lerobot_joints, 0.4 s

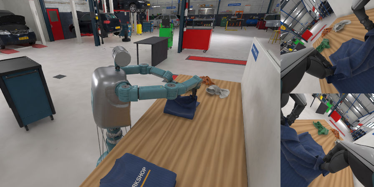R joints 98 19 -87 41 106 -54 -30, 713 -142 967, 5 5 -100, 70 71 7, 2, tips 14 32 125, 21 47 125, 4 50 126. L joints 99 -2 -90 70 50 -103 105, 594 5 967, 5 4 -100, -79 -61 -6, 1, tips 15 -34 125, 21 -50 125, 4 -50 126. Torso joints 261. Base. Camera -135 -1143 1623, 29 84 -45, 94 -34 -3
{"right_j1.pos": 97.9, "right_j2.pos": 19.4, "right_j3.pos": -86.6, "right_j4.pos": 41.4, "right_j5.pos": 105.8, "right_j6.pos": -53.8, "right_j7.pos": -29.7, "right_grip.pos": 2, "right_thumb_x.pos": 14.1, "right_thumb_y.pos": 31.9, "right_thumb_z.pos": 125.0, "right_index_x.pos": 21.4, "right_index_y.pos": 47.2, "right_index_z.pos": 124.7, "right_middle_x.pos": 4.0, "right_middle_y.pos": 50.0, "right_middle_z.pos": 126.2, "left_j1.pos": 98.6, "left_j2.pos": -2.0, "left_j3.pos": -89.7, "left_j4.pos": 70.2, "left_j5.pos": 50.1, "left_j6.pos": -102.7, "left_j7.pos": 105.1, "left_grip.pos": 1, "left_thumb_x.pos": 14.7, "left_thumb_y.pos": -34.0, "left_thumb_z.pos": 125.0, "left_index_x.pos": 21.0, "left_index_y.pos": -49.7, "left_index_z.pos": 125.4, "left_middle_x.pos": 4.0, "left_middle_y.pos": -50.0, "left_middle_z.pos": 125.9, "t1.pos": 261.5, "forward.pos": 0.0, "left.pos": 0.0, "turn_left.pos": 0.0}

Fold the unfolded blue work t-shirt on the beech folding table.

{"right_j1.pos": 96.1, "right_j2.pos": 18.6, "right_j3.pos": -86.2, "right_j4.pos": 39.3, "right_j5.pos": 105.7, "right_j6.pos": -53.5, "right_j7.pos": -31.6, "right_grip.pos": 0, "right_thumb_x.pos": 20.2, "right_thumb_y.pos": 74.9, "right_thumb_z.pos": 103.8, "right_index_x.pos": 17.1, "right_index_y.pos": 22.6, "right_index_z.pos": 110.7, "right_middle_x.pos": 5.2, "right_middle_y.pos": 35.9, "right_middle_z.pos": 117.4, "left_j1.pos": 96.6, "left_j2.pos": -2.0, "left_j3.pos": -90.2, "left_j4.pos": 70.6, "left_j5.pos": 49.1, "left_j6.pos": -102.1, "left_j7.pos": 106.2, "left_grip.pos": 0, "left_thumb_x.pos": 20.7, "left_thumb_y.pos": -75.7, "left_thumb_z.pos": 103.5, "left_index_x.pos": 18.1, "left_index_y.pos": -23.7, "left_index_z.pos": 111.3, "left_middle_x.pos": 5.2, "left_middle_y.pos": -35.5, "left_middle_z.pos": 117.6, "t1.pos": 261.4, "forward.pos": 0.2, "left.pos": 0.2, "turn_left.pos": 0.0}
